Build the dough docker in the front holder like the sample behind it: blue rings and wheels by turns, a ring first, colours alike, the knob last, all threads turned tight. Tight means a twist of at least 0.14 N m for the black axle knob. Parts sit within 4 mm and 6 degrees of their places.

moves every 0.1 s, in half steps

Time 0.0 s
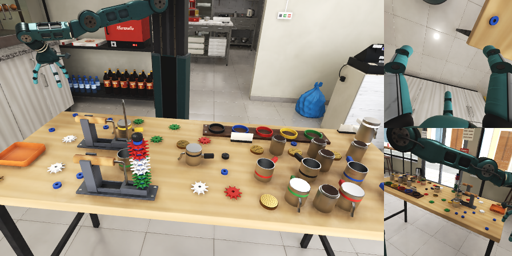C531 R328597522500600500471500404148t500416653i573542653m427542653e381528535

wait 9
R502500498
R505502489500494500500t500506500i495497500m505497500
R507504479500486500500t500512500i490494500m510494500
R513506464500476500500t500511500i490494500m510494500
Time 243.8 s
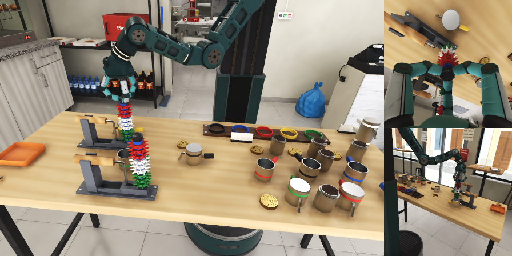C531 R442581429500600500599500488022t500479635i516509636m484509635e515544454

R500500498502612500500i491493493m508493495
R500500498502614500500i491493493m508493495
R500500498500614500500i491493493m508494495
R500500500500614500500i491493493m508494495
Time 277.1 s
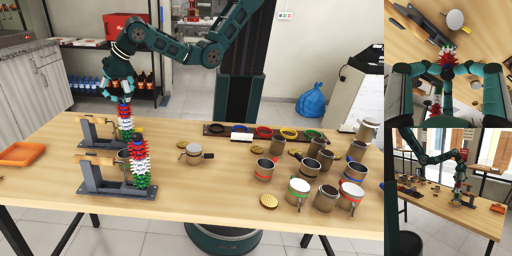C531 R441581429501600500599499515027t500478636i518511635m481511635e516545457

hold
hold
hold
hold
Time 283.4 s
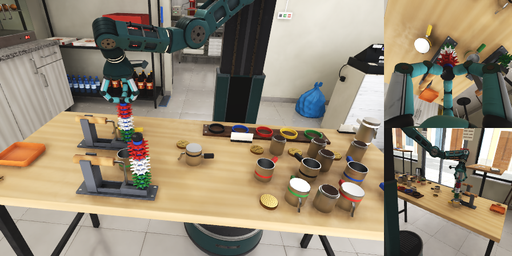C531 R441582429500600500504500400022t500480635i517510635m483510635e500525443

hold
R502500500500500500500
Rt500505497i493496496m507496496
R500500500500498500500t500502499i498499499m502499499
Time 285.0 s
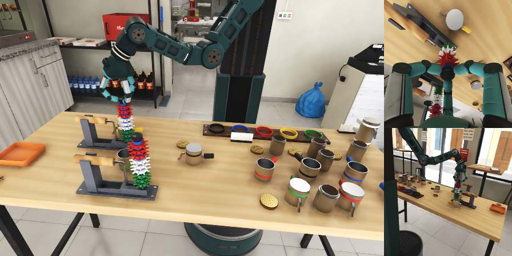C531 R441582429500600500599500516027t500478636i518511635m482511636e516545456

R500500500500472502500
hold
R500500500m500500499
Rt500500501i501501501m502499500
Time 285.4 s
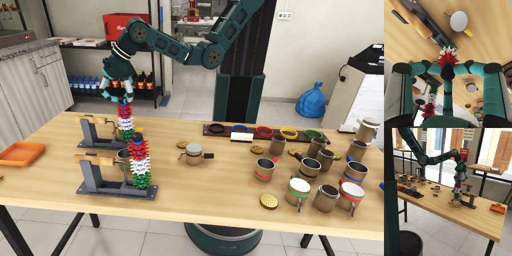C531 R441582429500600500598500521027t500478636i518511635m481511636e516546457

R500500500500502498500m504498501
R500500500500504498500t500501500m500500501
R500500500500512500500t500503498i496498498m503498497
R500502500500524500500t500505498i494497497m504498496
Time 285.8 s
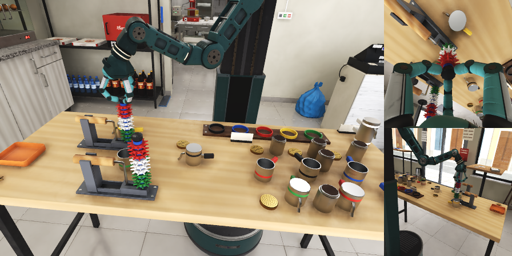C531 R441582429500600500599500515025t500479636i519511636m483510636e516545457

R500502500500558500500t500503499i495497498m503498498
R500500500500592498500t500503499m503498498
R500500500500612500500t500504498i495497497m505497497
R500500498500612500500i494497496
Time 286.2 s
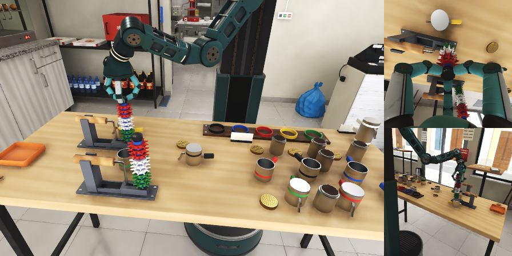C531 R441582429501600499588499453023t500480636i518510635m483510635e514542452

R500500498502588500500t500505497i493496496m507496496
R500498500502558500500t500506497i492496496
R500498500500542500500t500505497i494496496
R500498500500538500500t500503498i495497497m505497497
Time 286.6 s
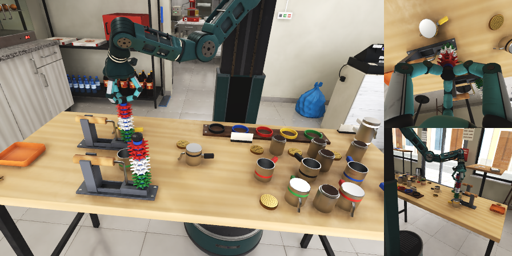C531 R441582429500600499561499421023t500480635i517510635m483510635e509537447

R502498500500538500500
R502498498500538500500
R500500500500538500500t500504498
R500498500500540500500
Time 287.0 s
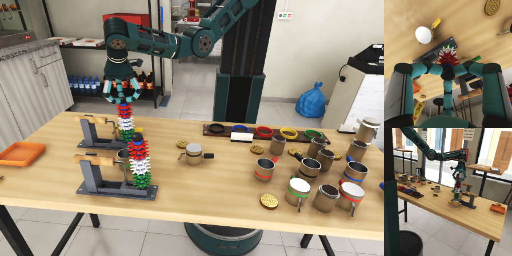C531 R441582429500600499538499407023t500480635i517510635m483510635e506533445

R502498500500540500500
R502498500500538500500
R500498500500538500500
R500500500500536500500
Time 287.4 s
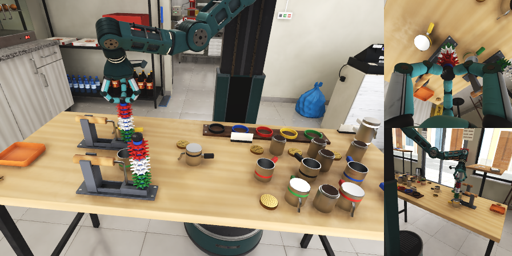C531 R441582429500600499510499401023t500480635i517510635m483510635e502528444

R500498500500524500500
R502498500
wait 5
R502498498
hold
hold
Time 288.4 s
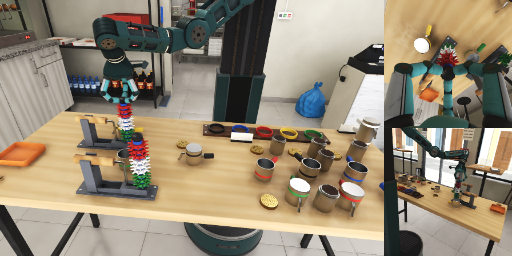C531 R441582428500600499504499400023t500480635i517510635m483510635e500526443

hold
R500498500500498500500t500502499i497499499m502498499
R500496502502494500500t500500501i499500500m501500500
R502496502502488500500t500499500i501500500m499500500
R502498500500476500500t500499499
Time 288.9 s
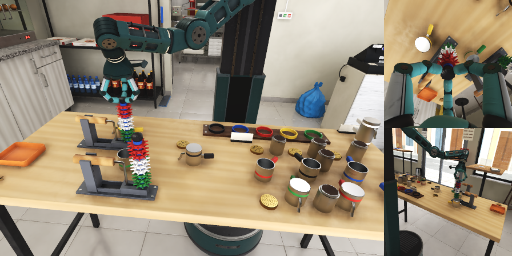C531 R441581429500600500510500400026t500478636i518511636m482510636e501526443

R502500498498442500500
R502500500500408500500t500500499i500500499m500500499
R502500500500388500500
R502500500500384500500
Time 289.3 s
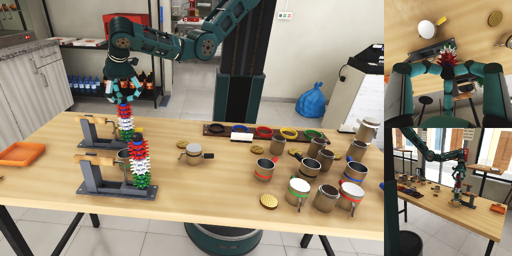C531 R441581428501600499567499426027t500478635i518511635m482511636e508536447

R502500502500382500500
R502500502500382502500
R500500502500382502500
R500500502500390500500
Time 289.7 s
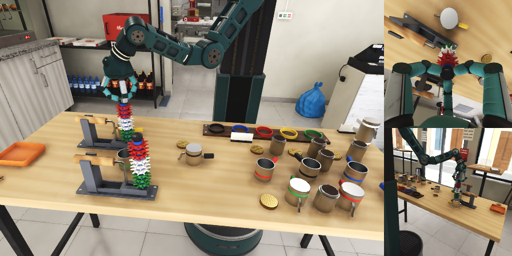C531 R441581428500600500600500500027t500478635i518511635m481511635e515544454

R500500502500430500500
R500500502500472502500
hold
hold
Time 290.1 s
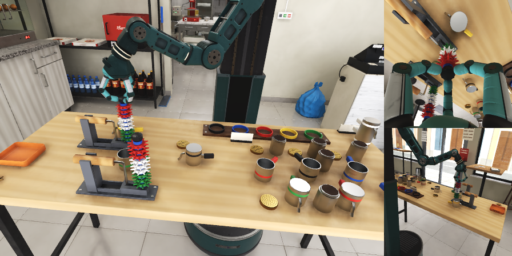C531 R441581429499600500598501521027t500478635i519511635m481511635e516546457

hold
R500500500
hold
R500502500
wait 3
R500502500500502498500t500504501i502501501m499501501
R500502500500504498500
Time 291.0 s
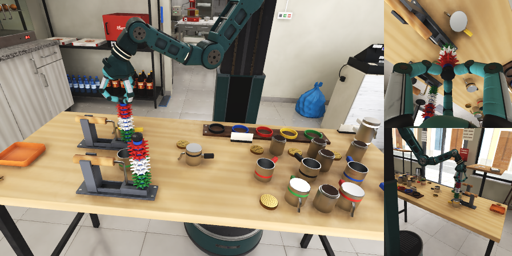C531 R441582429500600500598500520026t500479636i519511635m481511636e516546457

R500502500500510498500t500500501i500500501m501500500
R502502500500522500500t500502498i495497498m505497497
R502500500500558500500t500504496i490494495m509495494
R502500500500592500500i492495496m508496496
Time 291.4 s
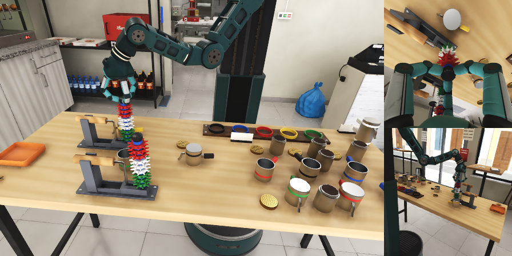C531 R442582429501600500600499492023t500480635i518510635m483510634e516545456

R500498498500612500500i493496496
R500498498500616500500t500505497i493495495m507496496
R498498498502618500500
R498498500502618500500
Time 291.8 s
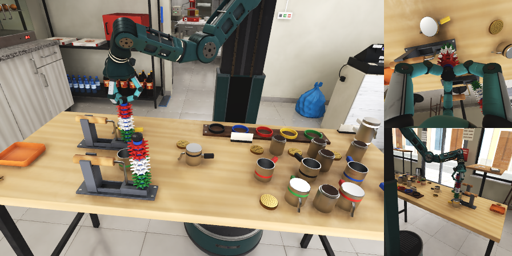C531 R441582429501600499562499422023t500481635i517510635m483510635e510538448

R500498500502618500500m507495496
R500498500500608500500
R500496500500572500500
hold
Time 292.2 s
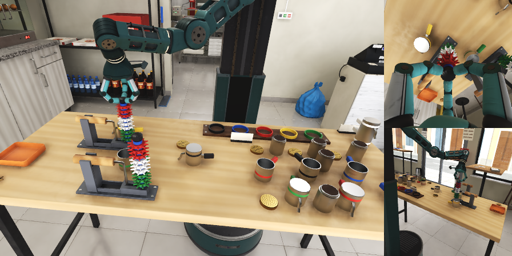C531 R441582429500600499504499400023t500481635i517510635m483510635e500526443

hold
hold
Ri493495495m507495495
hold
R502496500i493495496m507494495
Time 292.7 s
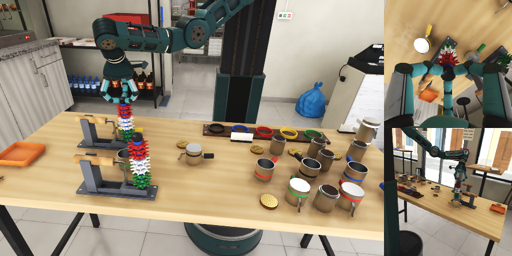C531 R441582429500600499504499400023t500481635i517510635m483510635e500526443

Rt500505498i493495496m507494495
R502496500i493495495m507494495
Ri493495495m507494495
Rt500505497i493495495m507494495
Rt500504497i495496496m505495496
R502496498502498502500t500501499i498499499m502498499
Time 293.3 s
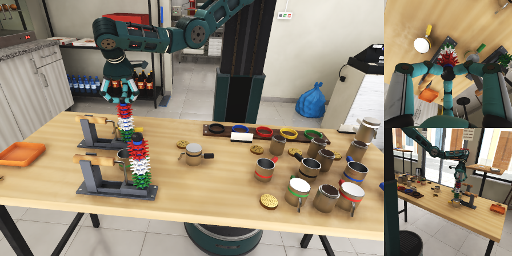C531 R441582429500600499505499400023t500481635i517510635m483510635e500526443

R502494498502496502500t500499500i501500500m499500500
R502496500502490500500t500499500
R502496500500478500500t500499500i501500500m499500500
R502498500500442500500m500500499
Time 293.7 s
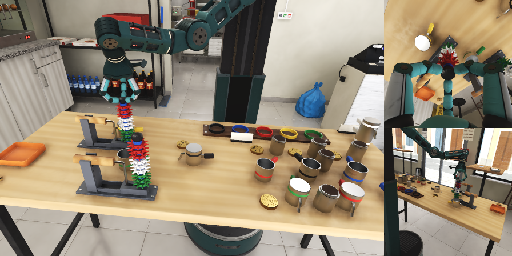C531 R441581428500600500516500401027t500479636i519511636m481511636e501527443

R502500500500406500500i500500499
R502502500500388500500
R502500500500384500500
R502500502500382500500
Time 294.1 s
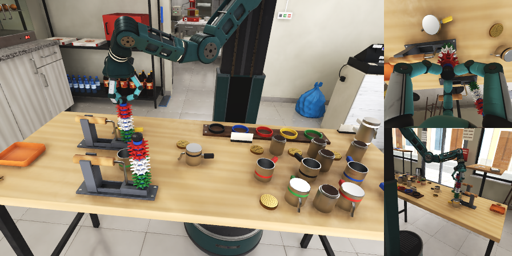C531 R441581428500600500581500442027t500478636i519511635m481511635e511539448

R502500502500382500500
R502502502500384502500
R502500502500392502500
R500500502500430502500
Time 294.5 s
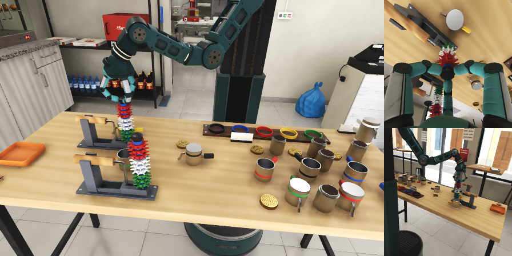C531 R441581429499600500599501515027t500478636i519511635m481511635e516545456

R500500500500472500500t500501499
hold
hold
hold
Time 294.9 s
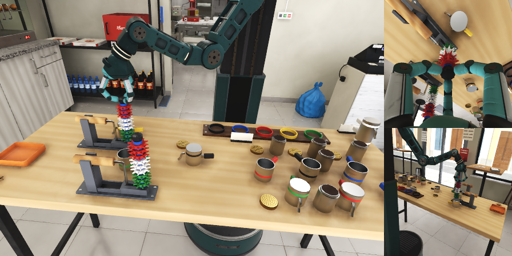C531 R441581428500600500598500521027t500478635i519511635m481511635e516546457

hold
hold
R502502502
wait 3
Rt500499501i497498501m503498501
R500502498500504500500
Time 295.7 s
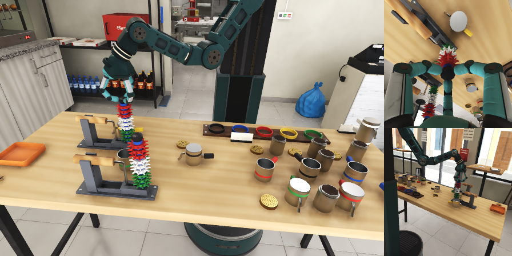C531 R442581429500600500598500521026t500478635i519511635m482511635e516546457

R500502498500510500500m499501501
R500502500500522500500t500503499i498499498m502499498
R500502500500558498500t500507497i494496495m507496495
R500502500500594498500t500509495i492495494m510494493
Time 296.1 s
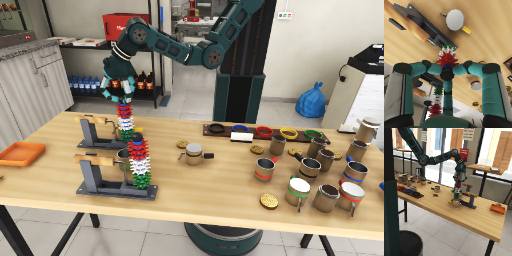C531 R442582429500600500600500501024t500479636i516510635m482510635e516545456

R500500498500614500500t500507496i494496496m508495495
R500500498502616500500i493496496m509495495
R500500498502618500500t500507496i492495495m510494494
R500500498502618500500t500508496
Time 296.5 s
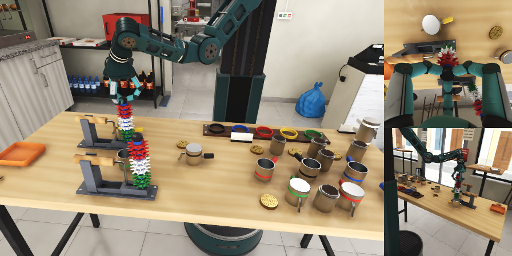C531 R442582429501600500570499428022t500480635i516509635m483510635e510538448

R498500498500616502500m510494494
R498498500500608502500
R500498502500570500500
R502498502502530498500
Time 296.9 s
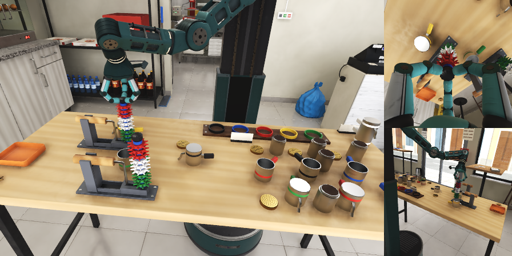C531 R441582429499600500507500400022t500480635i516509635m483510635e501527443

R502498500500506500500
hold
hold
hold
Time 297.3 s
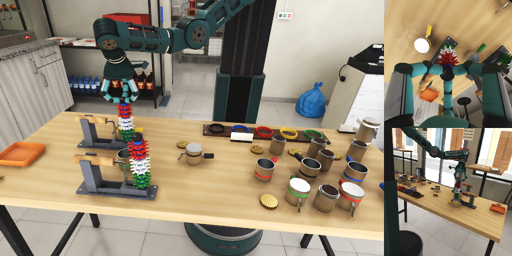C531 R442582429500600500504500400022t500480635i516509635m483510635e500526443

hold
R498498500
R498498498
hold
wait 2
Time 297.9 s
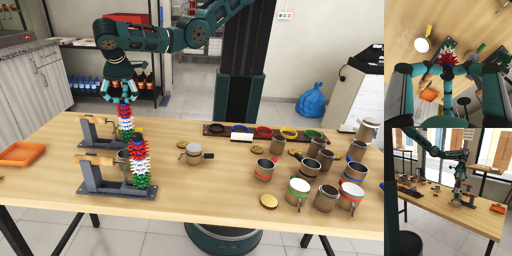C531 R441582428500600500504500400022t500480635i516509635m483510635e500525443

R500498502500498500500t500506496i493496496m507495496
R500498504500494500500t500502499i498498499m503498499
R500498502500488500500t500499500i501500500m499500500
R500498500500478500500t500499500
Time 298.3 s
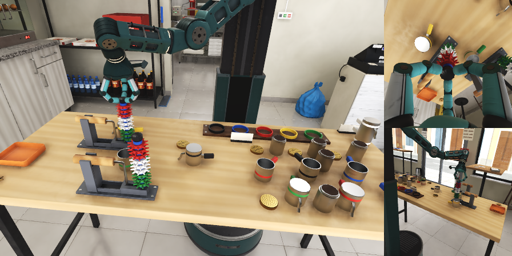C531 R441582429500600500510500400025t500478636i517510635m482510636e501526443

R500498500500442498500i501500499m499500499
R502500500500406498500t500500499i500500499
R502500500500388500500
R502500500500384502500
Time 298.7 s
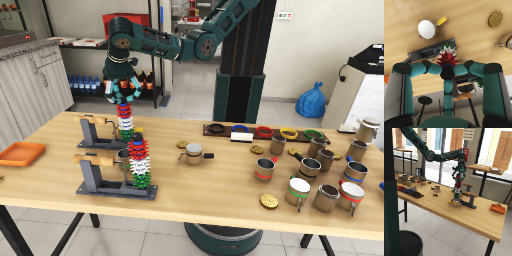C531 R441581428501600500568499426026t500478635i518510635m481511635e508536447

R502500502500384502500
R502502502500382500500
R500502502500382500500
R500500502500390500500
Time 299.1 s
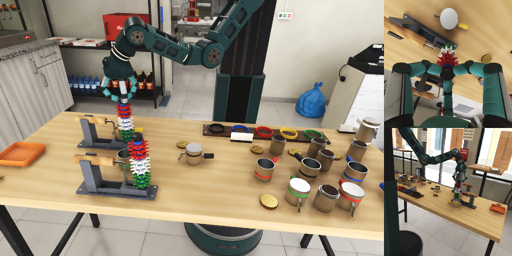C531 R441582429500600500600500500026t500478635i518510635m481511635e515544454

R500500502500428502500
hold
hold
hold
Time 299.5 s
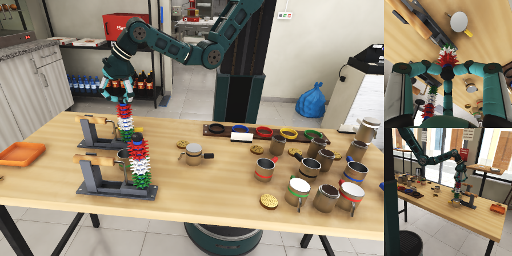C531 R441582429499600500598501521026t500478635i518510635m481511635e516546457

hold
hold
R502502502
hold
hold
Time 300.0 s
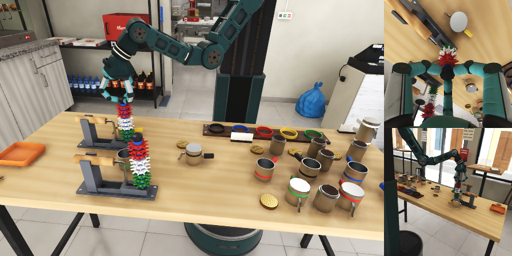C531 R441582429500600500598500521026t500478635i518510635m481511635e516546457

hold
Rt500500502i497499502m503498502
R502500498500504498500
R502500498500512498500t500500501i501501501m499501501
R500502498500524500500t500504497i497498497m503498497
R500502498500558500500t500508495i492495494m507496494
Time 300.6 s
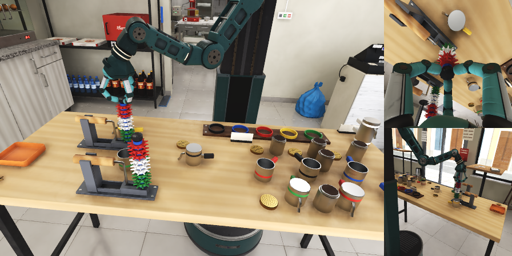C531 R442582429500600500599500513025t500478636i518510636m482510636e516545457

R500500498500592500500t500510494i489493492m511494492
R500498498500612500500
R500498498502616500500t500510495
R500498500502618500500m510494494
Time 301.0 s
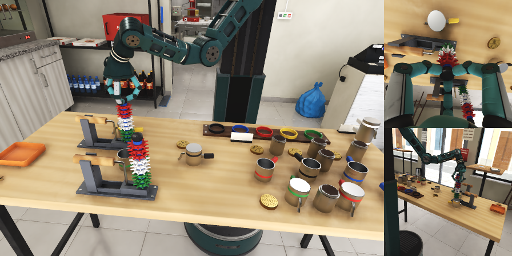C531 R442582429501600499583499445022t500479635i516509635m483510635e512541450

R498498500500618500500
R498498500500616500500
R500498500500610500500
R500498502502572500500
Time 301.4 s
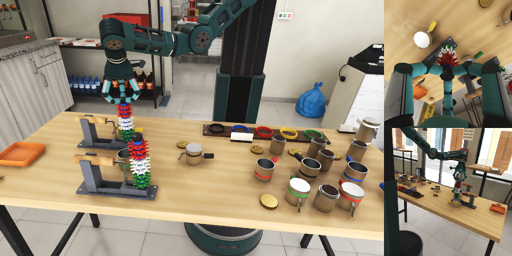C531 R442582429500600499517499401022t500480635i516509635m483510635e502528444

hold
R500498500500504500500
hold
Rt500507496i492495495m508495495
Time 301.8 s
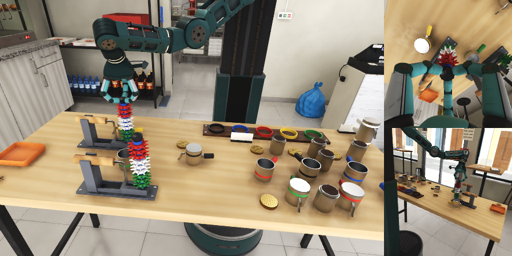C531 R442582429500600500504500400022t500479636i516509635m483510635e500526443

R500496500t500502499i497498499m503498499
R500496498500496502500t500499500i501500500m499500500
R500496498500488502500t500499500
R500498500500476500500t500499499i501500499m499500499
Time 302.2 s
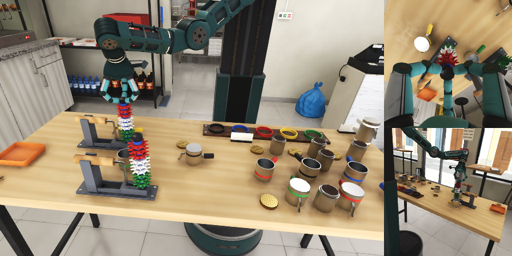C531 R441582428499600500510500401026t500477636i517510636m482511636e501527443

R500500500500442500500
R500500500500408500500
R502500500500388500500
R502500500500384500500
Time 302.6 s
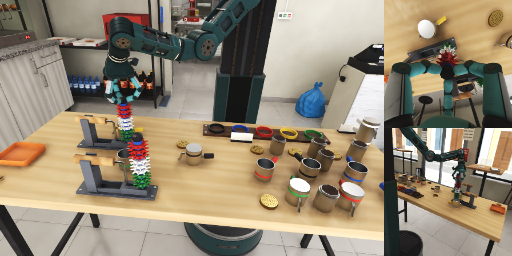C531 R441581428500600499568499426026t500477636i518510635m482510635e508536447

R502500502500382500500t500501500
R500500502500384500500
R500500502500384500500
R500500502500390500500
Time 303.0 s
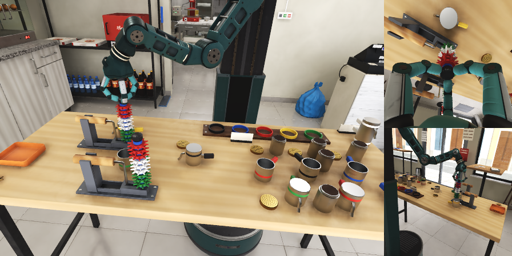C531 R441581428501600500600499499026t500478636i518510635m482511635e515544454

R500500502500428502500
hold
hold
R500500500500500500500
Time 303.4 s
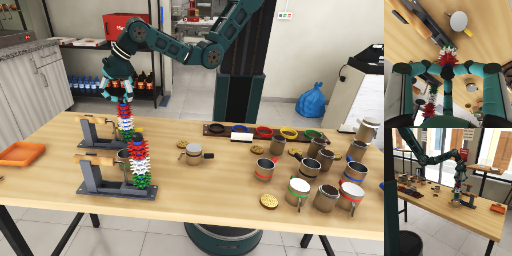C531 R441581428500600500598500521026t500478636i518510635m481511635e516545457

hold
hold
R502502502500502498500t500503501i501501502m499501502
R502504502498504498500t500505501
R502504500498510500500t500501500i499500500m501500500
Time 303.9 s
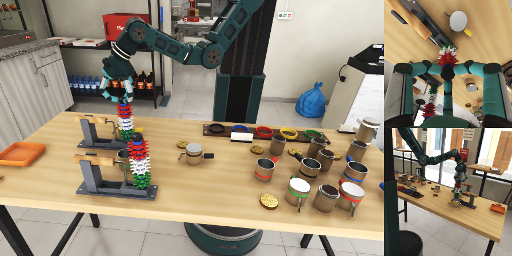C531 R441582429501600500598500520026t500480637i519511636m481511636e516545457

R502502500500524500500t500503497i494496496m506497496
R502502500502558498500t500506495i489494492m511494493
R500500498500588498500t500508495i488493492m511494493
R500498498500582502500t500507496
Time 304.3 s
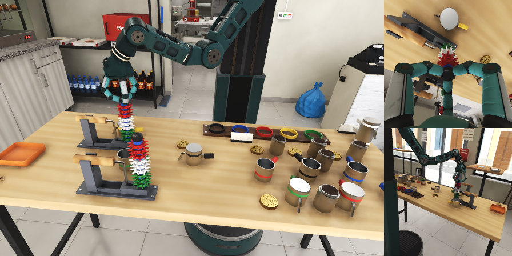C531 R442582429501600499599498483022t500481635i517510635m483510635e515544454

R500498498502558502500i490494494
R500498500502544500500
R500498500500540500500
R502498502500538500500
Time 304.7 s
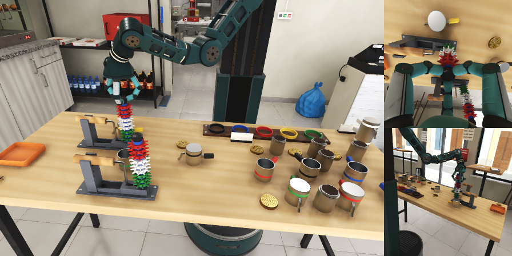C531 R441582429500600499586500449022t500481635i517510635m482510635e513541451

R500498500500538500500
R500500498500488500500
hold
hold
